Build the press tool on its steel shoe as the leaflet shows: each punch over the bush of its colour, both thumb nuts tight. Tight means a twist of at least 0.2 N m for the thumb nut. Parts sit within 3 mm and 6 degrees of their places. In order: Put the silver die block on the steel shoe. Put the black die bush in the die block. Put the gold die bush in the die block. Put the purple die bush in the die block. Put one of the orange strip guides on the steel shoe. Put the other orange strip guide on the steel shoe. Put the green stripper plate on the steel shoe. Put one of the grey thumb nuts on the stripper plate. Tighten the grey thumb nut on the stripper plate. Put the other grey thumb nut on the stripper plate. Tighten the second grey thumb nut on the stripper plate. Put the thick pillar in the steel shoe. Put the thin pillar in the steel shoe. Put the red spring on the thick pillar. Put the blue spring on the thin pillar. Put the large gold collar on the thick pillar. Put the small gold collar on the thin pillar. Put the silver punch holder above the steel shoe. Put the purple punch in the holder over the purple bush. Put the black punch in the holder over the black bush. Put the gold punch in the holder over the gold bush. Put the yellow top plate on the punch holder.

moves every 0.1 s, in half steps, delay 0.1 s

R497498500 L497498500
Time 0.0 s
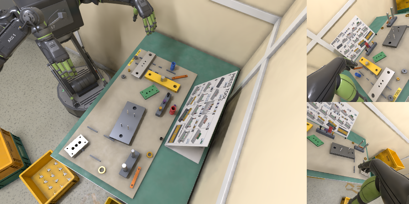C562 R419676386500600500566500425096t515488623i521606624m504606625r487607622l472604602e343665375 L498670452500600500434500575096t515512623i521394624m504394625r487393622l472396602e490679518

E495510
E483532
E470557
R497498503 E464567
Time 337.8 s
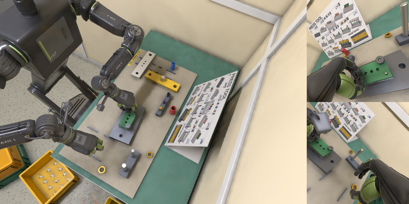C562 R453702305499600500598501480037t515520625i524573626m506572625r490540566l479539560e357644286 L484722357500600500401500511021t515472625i524434626m506436626r490460566l479461559e489668431

Lt500498499i500502499m500502499
Lt500492498i499504498m500504498r500500499l500500499
Lt501489497i499505498m500506498r500500497l500500497
L497498504500502500500t501488497i499506498m500506498
L497498504500514500500i499507498r500500497l501500497
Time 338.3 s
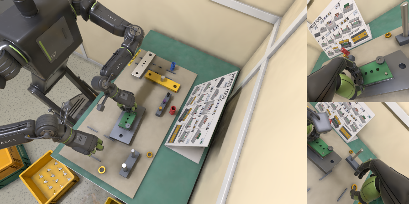C562 R453702305499600500598501480037t515520625i524573626m506572625r490540566l479539560e357644286 L485722357500600500401500511018t515471624i524436625m506438625r490460564l479460557e489668431

L497498504500528500500r500500497
L497496504500542500500m500507497r500500497l500500498e516484532
L497496504500554500500t501488497i498508498r500500497l500500498e520480541
L497498504498558501500t501486496i498509498m499508497r500500497l500500498e519482547
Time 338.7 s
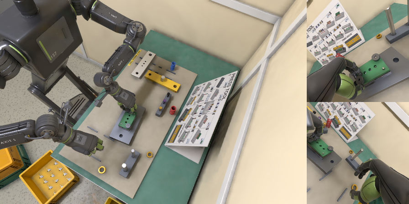C562 R453702305499600500598501480037t515520625i524573626m506572625r490540566l479539560e357644286 L485722357500600501406500535018t516470624i524436625m507438625r491460561l479460555e492666435

L497498504498560501500t501484495i498510497m499509496l500499498
R499496503 L496498502500560500500r500499498l500499498
L496498502500560500500t500485496
L497498504498560501500r499499499l500499499
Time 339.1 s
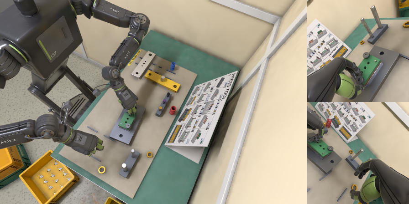C562 R453702305499600500598501480037t515520625i524573626m506572625r490540566l479539560e357644286 L485722357501600501431500572017t515469624i524436625m506438625r491460558l479459552e495663445

L497498504499558503500
L497498504501558502500r499499499l500499499e508476525
L495498503500560500500e506474517
L496498504498560501500e504478512
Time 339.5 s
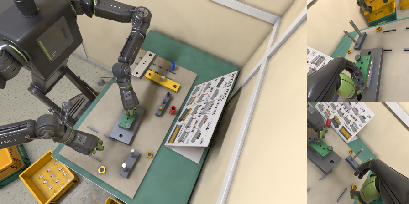C562 R453702305499600500598501480037t515520625i524573626m506572625r490540566l479539560e357644286 L485722357500600501469500595017t514469624i524437625m506438625r490459557l478458551e497659452

L496498504499560503500r500498499e503484505
L496498504501558502500
L496496504500558500500
L496496506498560501500
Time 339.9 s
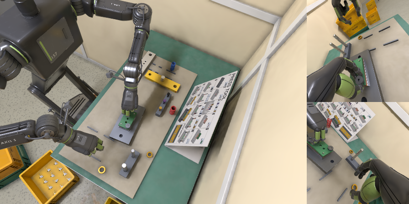C562 R453702305499600500598501480037t515520625i524573626m506572625r490540566l479539560e357645286 L485722357500600501513499599017t514469624i524437625m506438625r490457556l478458551e498656454

L496498506499560503500
L496498506501560502500
L496498506500560500500
L496498506500560500500
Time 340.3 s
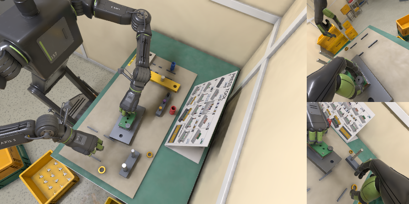C562 R453702305499600500598501480037t515520625i524573626m506572625r490540566l479539560e357645286 L485722357500600500555500583017t514469624i524437625m506438625r490457556l478458551e497661451

L496498506501560502500e485510447
L496498506503560501500
L496498506502560499500
L496498506501560502500
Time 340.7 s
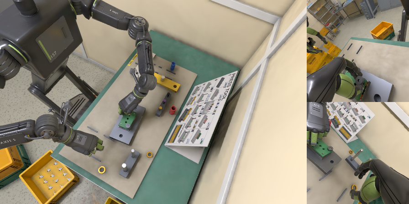C562 R453702305499600500598501480037t515520625i524573626m506572625r490540566l479539560e357643286 L485722356500600499586500551017t513470624i523437625m506438625r490457556l478458551e494664441

L496498506503560501500t504485495
L496498506502560499500
L497496508502556499500t504484495i499507498
L499496507502546499500
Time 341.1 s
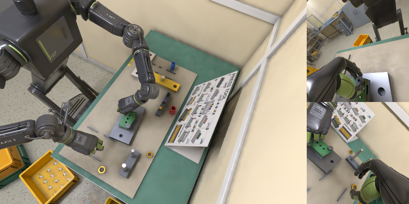C562 R453702305499600500598501480037t515520625i524573626m506572625r490540566l479539560e357644286 L485722356500600499600500509017t514471624i523438625m506439625r490457556l478458551e489664427

L499496507503532501500
L499496507503516501500
hold
hold
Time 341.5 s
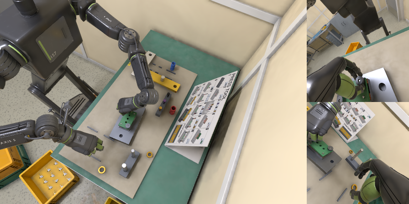C562 R453702305499600500598501480037t515520625i524573626m506572625r490540566l479539560e357644286 L485722356499600500599501489017t515471624i524438625m506439625r490457556l478458551e484664419

Lt501488497i499505499m500505498
Lt500497499i500501499m500502499
Lt500501500i500499500m500499500
Lt500503500i500497500m500497500
Lt500505500i500495500m500494500
L499498507500500500500t501508500i500491500m500489500r500501502l500501501
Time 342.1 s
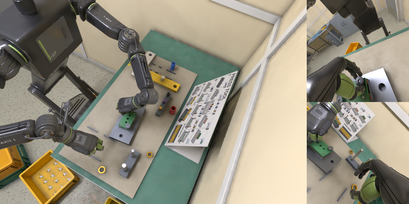C562 R453702305499600500598501480037t515520625i524573626m506572625r490540566l479539560e357644286 L485722356499600500599501489023t515474624i524435625m505436625r490457556l478458551e484663419

Lt500506500m501491500r500502506l501502505
Lt500502500m501495500r500501504l500502504
Lm501499500r500503504l500500504
Lr500502504l500501504
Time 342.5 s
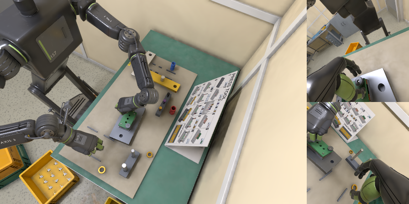C562 R453702305499600500598501480037t515520625i524573626m506572625r490540566l479539560e357644286 L485722357499600500599501489037t515480624i524427625m506427625r490459561l478460555e484664419

L499498503500496500500l501501504
L499496503499480498500e513496518
L499496503499458498500r500499501e527498542
L500498504500434500500r500499501e536506569
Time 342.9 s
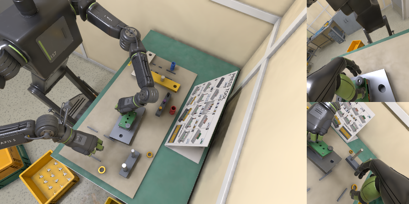C562 R453702305499600500598501480037t515520625i524573626m506572625r490540566l479539560e357644286 L485722357500600500600500500037t515479624i524427625m507427625r490461565l479461559e485663421

L498498505498416501500r500499501e539510588
L498498505498408501500e534504592
L499496503498408501500r500500501e526494585
L498498501500410500500e520486573
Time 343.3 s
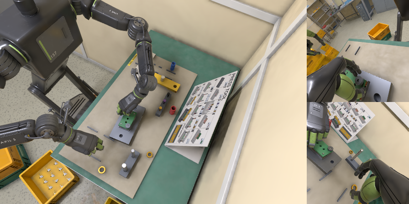C562 R453702305499600500598501480037t515520625i524573626m506572625r490540566l479539560e357644286 L485722357500600501581499559037t515479624i524427625m507427625r490460566l479461559e494664439

L498498501500412500500e516474559
L497498504498422501500e511466541
L497496504497430499500e508462525
L499498503500434500500e504476513
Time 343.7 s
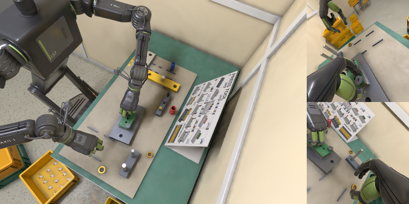C562 R453702305500600500598501480037t515520625i524573626m506572625r490540566l479539560e357644286 L485722357500600501531499595037t515479624i524427625m507427625r490460566l479461559e497658452

L499498503498436501500e502490504
L498496501498436501500
L497496504500432500500
L498498501500420500500
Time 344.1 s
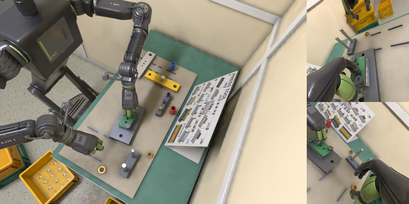C562 R453702305499600500598501480037t515520625i524573626m506572625r490540566l479539560e357645286 L485722357500600500483500599037t515479624i524427625m507427625r490460566l479461559e498655454

L500498500500410500500
L500498500499408498500
L500498500499408498500e482520431
L499498503502408499500e475518423
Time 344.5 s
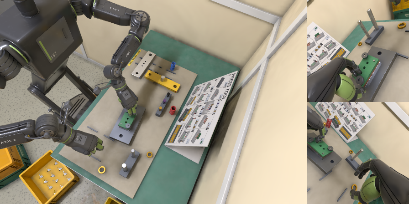C562 R453702305499600500598501480037t515520625i524573626m506572625r490540566l479539560e357645286 L484722357500600500426500567037t515479624i524427625m507427625r490460566l479461559e496661447

L499498503502414499500e473520427
L497500504502432499500e475518441
L497500504503454501500
L500498504500478500500
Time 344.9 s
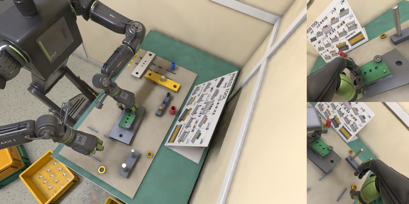C562 R453702305499600500598501480037t515520625i524573626m506572625r490540566l479539560e357644286 L484722357500600500401500517037t515479624i524427625m507427625r490460566l479461559e491664432

L500498504500494500500
hold
hold
Lt500495500i500504500m500504500
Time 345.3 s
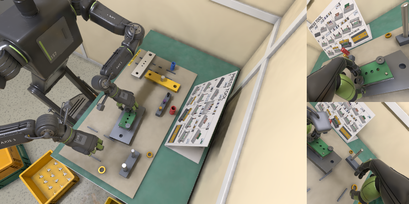C562 R453702305499600500598501480037t515520625i524573626m506572625r490540566l479539560e357644286 L484722357500600500401500511037t515479624i524427625m507427625r490460566l479461559e490665430

hold
L499500503t500495500i500504500m500504500
Lt500496500i500504500m500504500
L499498503t500496500i500504500m500504500
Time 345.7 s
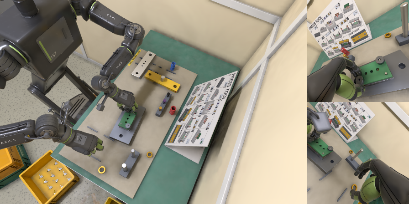C562 R453702305499600500598501480037t515520625i524573626m506572625r490540566l479539560e357644286 L484722357500600500401500511027t515474624i524432625m507431625r490460566l479461559e490665430

Lt500496500i500504500m500504500
Lt500496500i500504500m500504500
Lt500501500i500499500m500504500
Lt500499500i500501500m499500500
Lt500492498i499504499m500502499r500500499
Lt501486496i499507498m500504498r500500497l500500498
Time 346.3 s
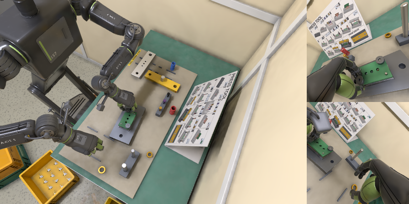C562 R453702305499600500598501480037t515520625i524573626m506572625r490540566l479539560e357644286 L484722357500600500401500511021t515472625i524435626m506436625r490460566l479461559e490665430

Lm500505498l501500497
L499498503500504500500t501487496i499507498m500505498r500500497
L499498503500516500500r500500497l501500497
L500498504500530500500m500506498r500500497
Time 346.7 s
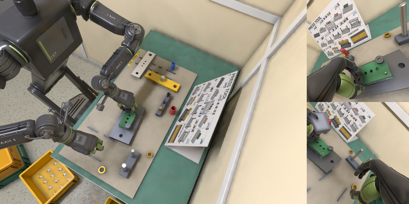C562 R453702305499600500598501480037t515520625i524573626m506572625r490540566l479539560e357644286 L484722357500600500401500514018t515469624i524436625m506436625r490460563l480461556e490666430

L500498504500546500500r500500497l500500498
L499498503500556500500t501486496i499508498r500499497l500500498e519482542
L499498503500558500500t501485496l500499498e518480545
L497498504498558501500m499506498r500499498e516484546
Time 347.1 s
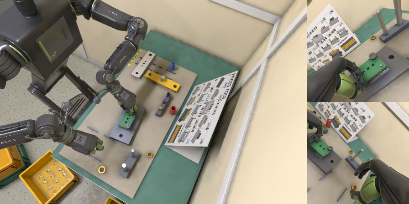C562 R453702305499600500598501480037t515520625i524573626m506572625r490540566l479539560e357644286 L484722357500600501412500548018t515469624i524436625m507437625r490460559l479461553e493663438

L499498503498558501500t501484495i499509497m499507497r500499498l500499499
L499498503500558500500l500499499
L499498503500560500500r499499499
L499498503498560501500r499499499l500499499e507482532
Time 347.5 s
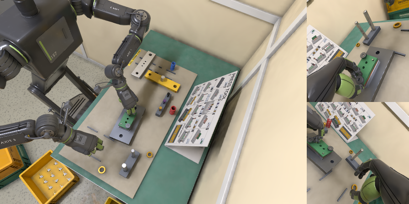C562 R453702305499600500598501480037t515520625i524573626m506572625r490540566l479539560e357645286 L485722357500600501442500581017t515469624i524436625m506437625r490459557l479459552e496660447

L497498504498558501500e505478524
L497498504500558500500
L497498504500558500500
L497498504498560501500
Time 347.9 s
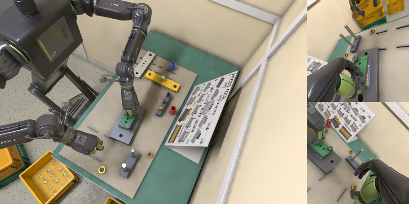C562 R453702305499600500598501480037t515520625i524573626m506572625r490540566l479539560e357644286 L485722357500600501482500598017t515468624i524436625m506437625r490458556l478459551e498655453

L497498504498560501500
L497498504500558500500
L496498504500558500500
L496498504500560500500
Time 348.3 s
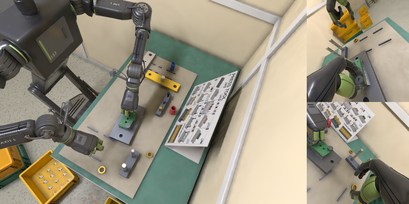C562 R453702305499600500598501480037t515520625i524573626m506572625r490540566l479539560e357644286 L485722357500600500526500597017t514468624i524436625m506437625r490458556l478459551e498654453

L496498504500560500500
L496498504500560500500
L496498504501560502500
L496498504501562502500
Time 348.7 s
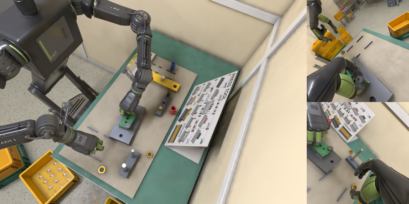C562 R453702305499600500598501480037t515520625i524573626m506572625r490540566l479539560e357644286 L485722357500600500565500576017t514468624i524436625m505437625r490458556l478459551e496661448

L496498504500560500500
L496498504502560499500e481498438
L496496504502560499500e478494433
L496496506502560499500e474496433
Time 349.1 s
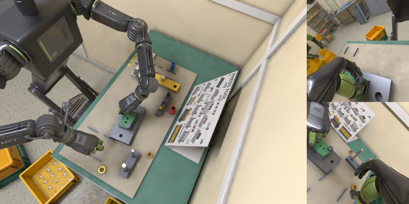C562 R453702305499600500598501480037t515520625i524573626m506572625r490540566l479539560e357644286 L485722356500600500592501539017t514469624i524437625m505437624r490458556l478459551e493664437

L496498506502560499500t504483495i498508498r500499499e466496432
L496498506502556499500e465494435
L496498506502544499500e469494446
L496496506502530499500
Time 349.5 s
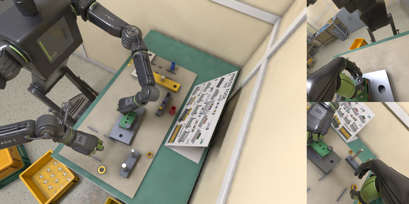C562 R453702305499600500598501480037t515520625i524573626m506572625r490540566l479539560e357644286 L485722356499600499600501499017t515470624i524437625m505438624r490457556l478458551e487663423

hold
L497498508502504499500
hold
hold
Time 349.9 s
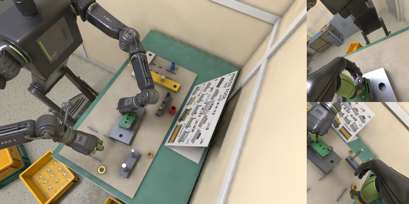C562 R453702305499600500598501480037t515520625i524573626m506572625r490540566l479539560e357644286 L485722356499600500599501489017t515470624i523437625m505438624r490457556l478458551e484662419

Lt501489497i499504499m500503499
Lt500498500i500501500m500501500
Lt500502500i500498500m500498500
Lt500503500i500496500m500496500
Lt501507499i500492500m500491500r500501501l500501501
Lt501508499i500493500m501491500r500501502l501503503
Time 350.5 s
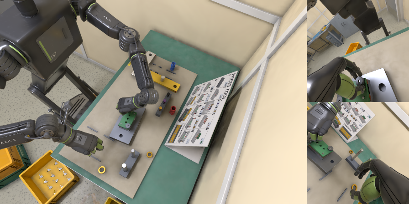C562 R453702305499600500598501480037t515520625i524573626m506572625r490540566l479539560e357644286 L485722357499600500599501489022t515473625i523435625m505436624r490457556l478458551e484662419

Lt500506499i500495500r500502506l500502505
L499498503t500502500m501498501r500501504
L499498503499494498500l500500502
L499498503499476498500r500500502l501500502
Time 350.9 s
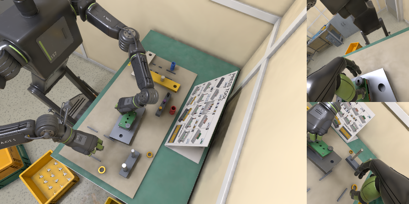C562 R453702305499600500598501480037t515520625i524573626m506572625r490540566l479539560e357644286 L485722357499600500599501489038t515480624i523428625m506427625r490459561l478461555e484662419

L500498504500452500500t500499500
L501498506500428500500r500500502e537506575
L498498505500414500500r500500502l500500502e540502590
L498498505498408501500r500500502e533498591
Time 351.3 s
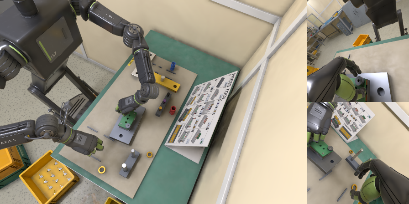C562 R453702305499600500598501480037t515520625i524573626m506572625r490540566l479539560e357644286 L485722357500600501597500523037t515480624i523428625m507427625r490459563l479461557e490663430

L497498504498408501500r500500502l500500502e526492585
L498496501499408498500r500500502e520476573
L496498502500414500500e516456550
L499496503498426501500e511446530
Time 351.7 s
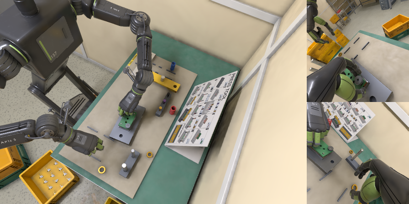C562 R453702305499600500598501480037t515520625i524573626m506572625r490540566l479539560e357644286 L485722357501600501560499580037t515480624i523428625m507427625r490459565l478461560e496661448

L500498504498436501500
L499498503498440501500
Re502502499 L497498504500442500500e500492504
L495498503500442500500e500534509
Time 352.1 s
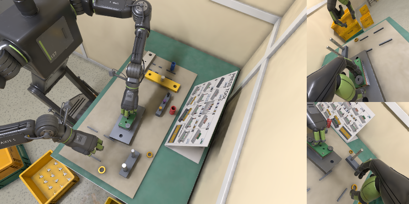C562 R453702305499600500598501480037t515520625i524573626m506572625r490540566l479539560e357644286 L485722357500600500513500599037t515480624i523428625m507427625r490459566l479461560e498649452

L498498501500436500500e497554504
L501498502500424500500e494548487
L500496500499412498500e491534464
L500498500499408498500e487528446
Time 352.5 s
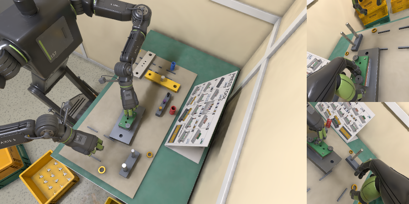C562 R453702305499600500598501480037t515520625i524573626m506572625r490540566l479539560e357644286 L484722357499600501464499593037t515480624i523428625m507427625r490459566l479461560e497658453

L498498501499408498500e482526433
L500498500502408499500e476522425
L499500503502412499500e473518422
L498498501502428499500e476504434
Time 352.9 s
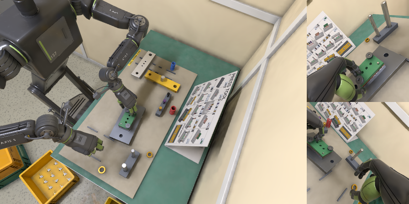C562 R453702305499600500598501480037t515520625i524573626m506572625r490540566l479539560e357645286 L484722357499600500413500549037t515480624i523428625m507427625r490459566l479461560e494664440

L497500504502450499500e481502452
L500496504502474499500
hold
hold
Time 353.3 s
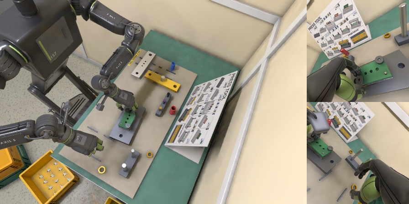C562 R453702305500600500598500480037t515520625i524573626m506572625r490540566l479539560e357645286 L484722357500600500401500511037t515480624i523428625m507427625r490459566l479461560e490665430

hold
Lt500496500i500504500m500505500
L498498501
Lt500496500i500504500m500505500
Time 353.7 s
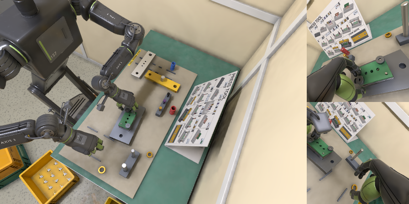C562 R453702305499600500598501480037t515520625i524573626m506572625r490540566l479539560e357645286 L484722357500600500401500511035t515479624i523429625m507429625r490459566l479461560e490665430

Lt500497500i500504500m500505500
Lt500497500i500504500m500505500
Lt500497500i500504500m500506500
Lt500496500i500504500m500503499
